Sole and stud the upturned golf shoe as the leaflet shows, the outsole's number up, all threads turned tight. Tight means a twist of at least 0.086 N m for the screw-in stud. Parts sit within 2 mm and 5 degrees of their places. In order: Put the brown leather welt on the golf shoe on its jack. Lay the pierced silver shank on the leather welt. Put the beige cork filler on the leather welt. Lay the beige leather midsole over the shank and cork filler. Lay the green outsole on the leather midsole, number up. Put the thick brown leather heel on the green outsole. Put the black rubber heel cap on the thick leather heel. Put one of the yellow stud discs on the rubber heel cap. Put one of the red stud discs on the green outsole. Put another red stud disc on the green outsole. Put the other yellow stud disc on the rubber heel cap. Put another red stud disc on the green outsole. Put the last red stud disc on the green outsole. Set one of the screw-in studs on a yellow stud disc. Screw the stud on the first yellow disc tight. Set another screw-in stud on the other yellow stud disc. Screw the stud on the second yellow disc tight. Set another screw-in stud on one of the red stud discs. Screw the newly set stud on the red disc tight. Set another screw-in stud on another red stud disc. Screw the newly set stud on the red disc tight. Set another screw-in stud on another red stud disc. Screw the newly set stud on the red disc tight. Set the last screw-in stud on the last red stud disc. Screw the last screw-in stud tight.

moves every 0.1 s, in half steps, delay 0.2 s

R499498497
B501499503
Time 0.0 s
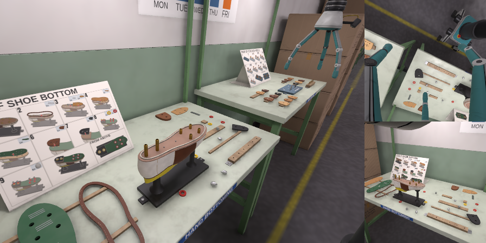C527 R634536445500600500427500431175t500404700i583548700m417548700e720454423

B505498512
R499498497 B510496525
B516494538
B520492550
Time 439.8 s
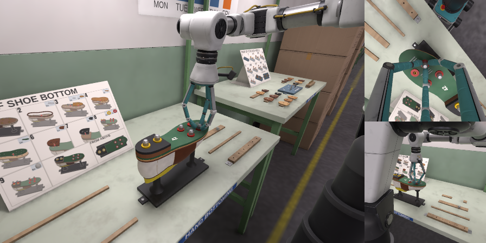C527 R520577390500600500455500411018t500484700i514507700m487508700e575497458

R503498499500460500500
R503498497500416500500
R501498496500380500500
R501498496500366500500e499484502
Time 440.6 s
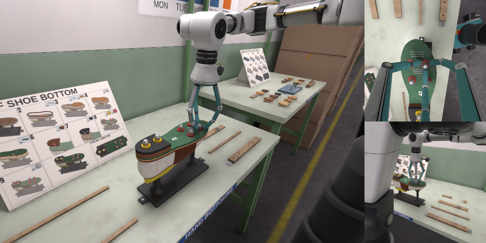C527 R520577390500600500540500409021t500483700i515509700m485509700e575495459

R501498496502362501500
R501498496500362500500e499484502
R501498496500362500500
R501498498500364500500
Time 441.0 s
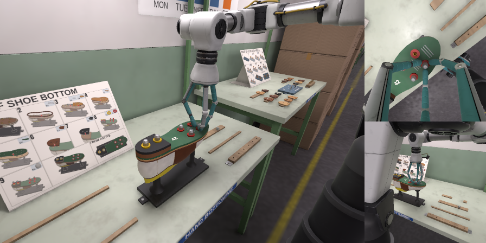C527 R520577390500600500594500467021t500483700i515509700m485509700e575493458

R501498498500364500500
R501498498500362500500
R501496498500362500500
R501498498500362500500
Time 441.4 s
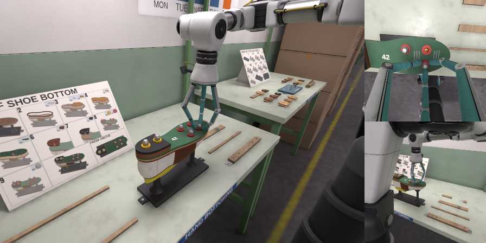C527 R520577390500600500584500554021t500483700i515509700m485509700e574491458

R501498496500362500500e501486503
R501498496500362500500
R501498496500362500500
R501498496500362500500
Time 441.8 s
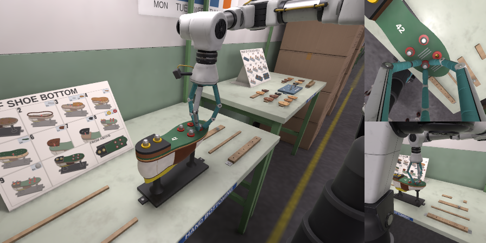C527 R520577390500600500528500596021t500483700i515509700m485509700e574490458

R501498498500362500500
R501498498500362500500
R501498498500364500500
R501498498500364500500e503488503
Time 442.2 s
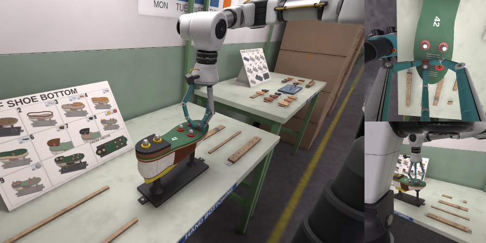C527 R520577390500600500450500587021t500483700i515509700m485509700e574488458

R501498496500362500500
R501498496500362500500
R501498496500362500500
R501498498502368501500t500502500i497498500m503498500
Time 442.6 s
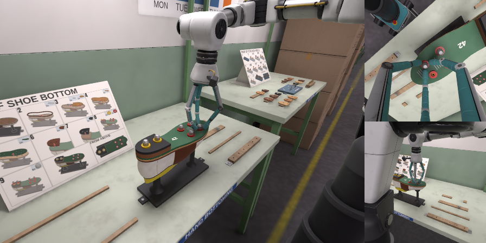C527 R520577390500600500403500523021t500483700i515509700m485509700e574487458

R501498498502404501500t500505500i495497500m505497500
R501498498500448500500t500505500i495497500m505497500
R501498496500482500500t500505500i495497500m505497500
Rt500503499i495497498m505497498
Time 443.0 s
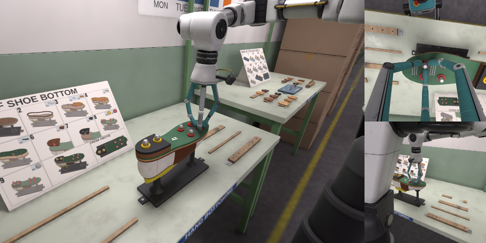C527 R520577390500600500411500454013t500487700i511507700m489507700e574486458

Rt500509496i488492494m513493494
Rt500515493i481488490m520489490
Rt500517493i479487490m522488490
R501496498500504500500
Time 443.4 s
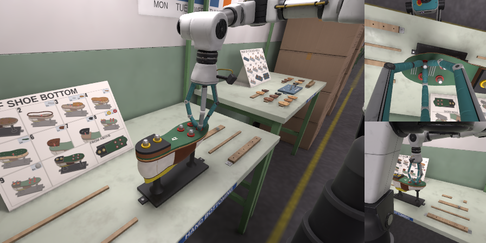C527 R520577390500600500412500452011t500488699i510506700m490505700e574486458

R501496498500538500500
R501496498501580498500
R501496496501614498500e503500503
R501496496500628500500
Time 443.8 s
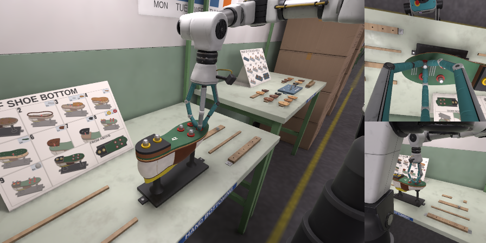C527 R520577390500600500405500469010t500488699i511505700m491507700e574487458

R501496496500630500500i476490490m519485490
R501496496500630500500
R501496496500630500500
R501496496500632500500
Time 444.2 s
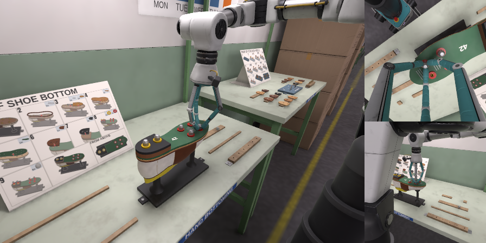C527 R520577390500600500406500534010t500488699i511505700m491507699e574487458

R501496496500632500500e502502501
R501496496500632500500
R499496496500630500500
R501496496500630500500
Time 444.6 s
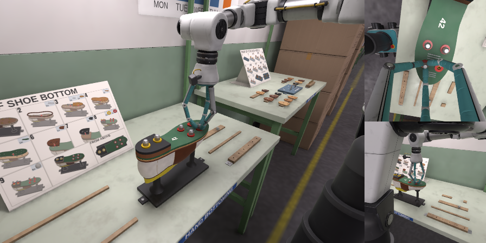C527 R520577390500600500465500594010t500488699i511505700m491507700e574488458

R501496496500630500500t500515495i477490490m519485490
R499496497500632500500
R499496497500632500500
R501496498500632500500e505504504
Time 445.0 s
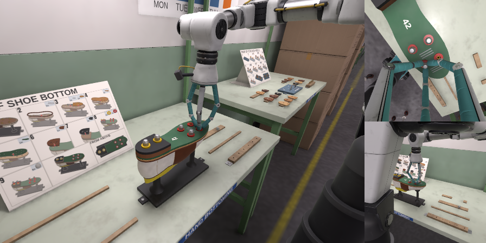C527 R520577390500600500540500592010t500488699i511506700m490506700e574490458

R501496498500632500500
R499496497500630500500i476491490m519484490
R499496497500618500500
R501496498500604500500i476492490m516480490
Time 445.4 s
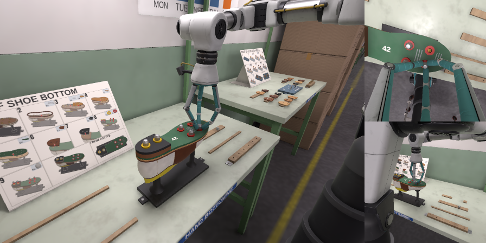C527 R520577390500600500593500538011t500488699i511505700m492509699e574491458

R501496498501594503500m515477490
R501496498501590503500i476493490m513475490
R499496497502590501500m511473490
R499496497500590500500i477494490m509471490
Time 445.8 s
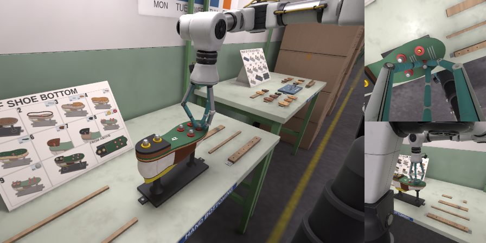C527 R520577390500600500598500480011t500488699i510504699m496512699e575493459

R497496497500590500500t501516494i478495491e502502501
R497496495499588502500t501516494i480497492
R496496492499588502500t501517494i481498493
R494494492499584502500t501516494i481499493m504475493
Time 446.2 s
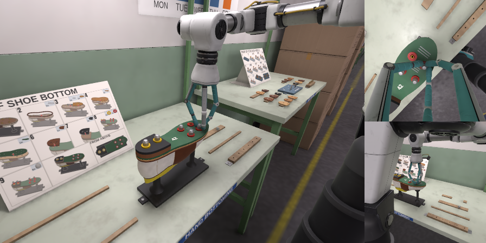C527 R521577391501600500575500433005t500489698i507502698m500510697e575494459

R492494491499562502500t501518493i482492492m500477495
hold
R492494491499512502500t501514495i484496493m497478496
Rt501513495
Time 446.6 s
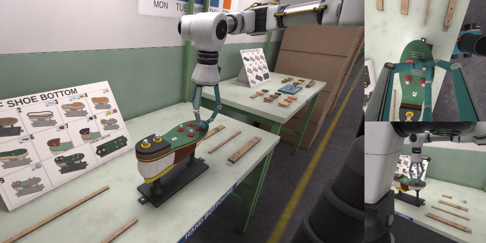C527 R521577391500600500545500411004t500490698i506500698m504508696e575495459

Rt501513495
Rt501511497i487497495m500486498
Rt500504499i495499498m499494499
Rt500499500i501500500m499500500
Rt500499500i501501500m498501500
Rt500499500i500501500m496501501
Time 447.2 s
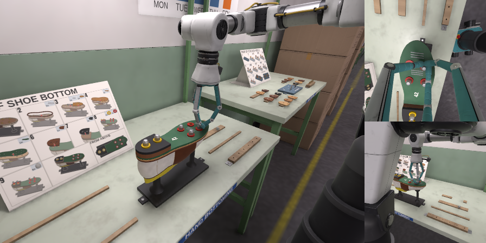C527 R521577390500600500542500409005t500489698i507499698m505508696e575495458

Rt500499500i499502499m495501501
Rt500495500i501504499m489502502
Rt500493500i503508500m481504504
Rt500493500i504509500m478504504
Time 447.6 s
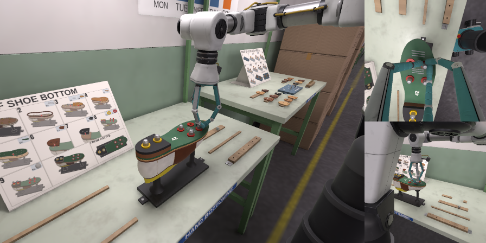C527 R520577390500600500542500409011t500487699i512500699m506509695e575495458

Rt500498501i504509501m480502504
Rt500501501i502503501m492497502
Ri500500501m500496501
Ri499498500
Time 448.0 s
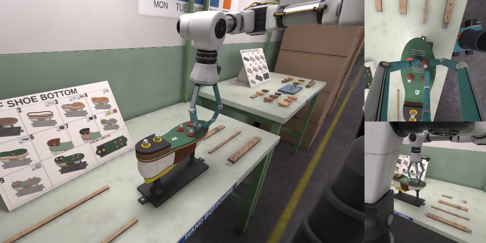C527 R520577390500600500542500409027t500480699i516510699m484514699e575495458

Rm503498499
hold
hold
R501498498502456501500
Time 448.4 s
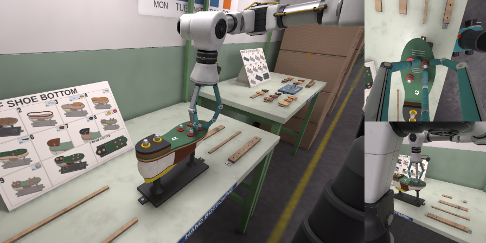C527 R520577390500600500542500409024t500481700i516510699m484509700e575495459

R501498498502414501500
R501498496502380501500
R501498496501370498500e499486502
R501498496501368498500
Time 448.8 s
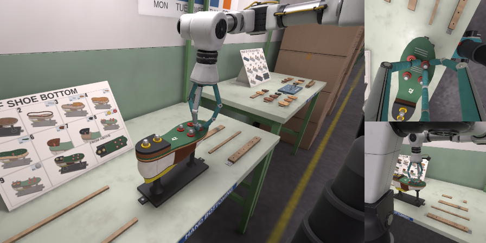C527 R520577390499600500567500425024t500481700i516509699m484509699e575494459

R501498498500368500500
R501498496500368500500
R501498498500368500500
R501498498500366500500
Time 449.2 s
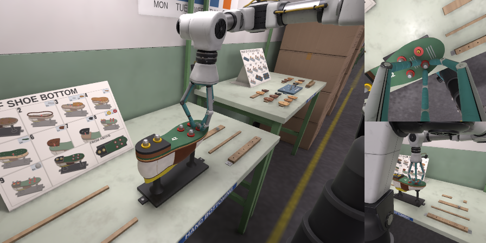C527 R520577390500600500600500493024t500481700i516509699m484509699e574492458

R501498498500368500500e503490503
R501498496500368500500
R501498496500374500500
R501498496500410500500
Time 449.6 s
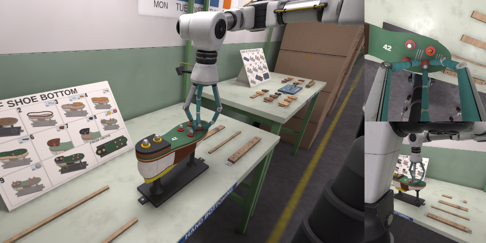C527 R520577390500600500576500566024t500481700i516509699m484509699e574491458

R501498498500452500500
hold
hold
hold
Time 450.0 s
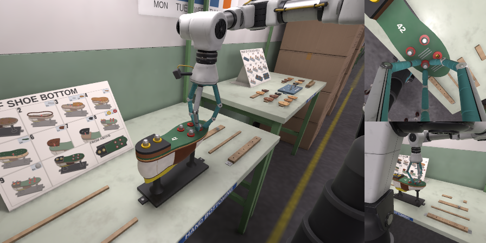C527 R520577390500600500536500593024t500481700i516509699m484509699e574490458

Rt500503500i498499500m502499500
Rt500505500i496498500m504498500
Rt500505500
Rt500505500i497498500m504498500
Rt500505500i497498500m504498500
Rt500501499i497498500
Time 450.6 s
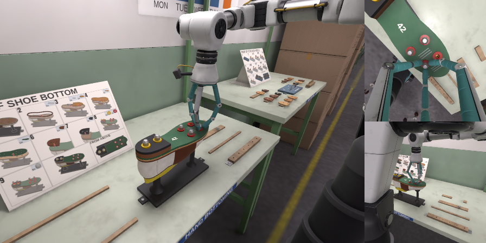C527 R520577390500600500535500594015t500486700i512508699m488507699e574490458

Rt500500499i496498500m499500500
Rt500507497i494496497m507496497
Rt500514496i487492494m515491494
Rt500514496i487492494
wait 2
R501498498500526500500
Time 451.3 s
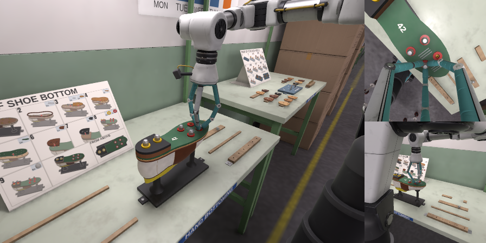C527 R520577390500600500535500594010t500489699i510506699m490506699e574490458

R501498498500550500500
R501498498500570500500e505502504
R501498498502574501500i486493494m512489494
R501498498502576501500i485495494
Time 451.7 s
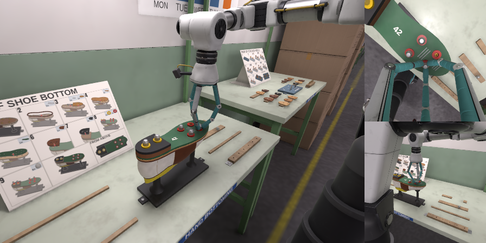C527 R520577390500600500555500583011t500489699i511505699m491508699e574490458

R501498498502576501500
R501498498500576500500i483498494m510486494
R501498498500572500500i482498494m510484494
R501498498500552500500t500514495i479498493m510482493
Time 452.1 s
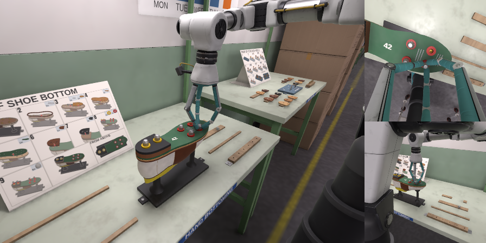C527 R520577390500600500586500551010t500489699i512503699m493509699e574491458

Rt500516494i478498492m512479492
Rt500514495i480501494m510479493
Rt500516495i478501493m512477492
Rt500517494i477501492m512476491
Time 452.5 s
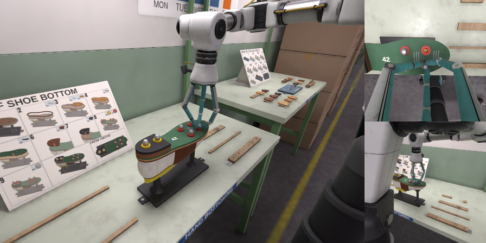C527 R520577390500600500595500531009t500489699i510501698m492510699e575492459

R503496497500504500500i477502492m512475491
R503498497500526500500m512474491
R503498497500550500500i477503492e505500504
R502498494500568500500
R502498494500570500500t501516494i477504493
